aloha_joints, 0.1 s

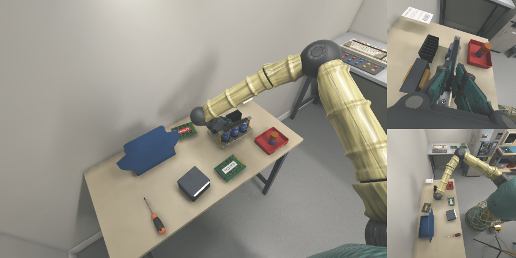R joints 116 31 40 97 90 94 155, 750 -356 152, -12 -70 -71, -99 17 1, 13. Torso joints 722. Base. Camera 290 169 970, 53 -35 -77, -63 -77 -9
[2.016, 0.544, 0.693, 1.699, 1.576, 1.639, 2.707, 0.12, 0.722, 0.000, 0.000, 0.000]

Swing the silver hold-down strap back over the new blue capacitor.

[2.004, 0.542, 0.699, 1.696, 1.568, 1.651, 2.715, 0.00, 0.723, 0.000, 0.000, 0.000]
